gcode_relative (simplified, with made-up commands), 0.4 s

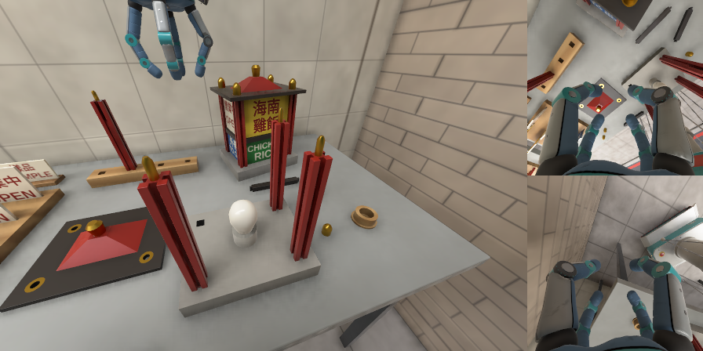R 388 -418 130, 1 0 -100, -19 98 0, 55, tips 0 -34 123, 34 0 123, 0 34 123, -34 0 123. L 450 245 282, -2 0 -100, 51 -86 -1, 50, tips 0 32 123, 32 0 123, 0 -31 123, -31 0 123. Base. Head 15 35. Camera 162 23 306, 79 21 -58, 26 -97 0

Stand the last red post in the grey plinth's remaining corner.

T1 G91 G1 X0.0 Y0.0 Z0.0 A0.0 B0.0 C0.0 S54.7
T2 G91 G1 X10.0 Y95.2 Z-2.2 A-0.2 B-0.5 C-0.3 S50.0
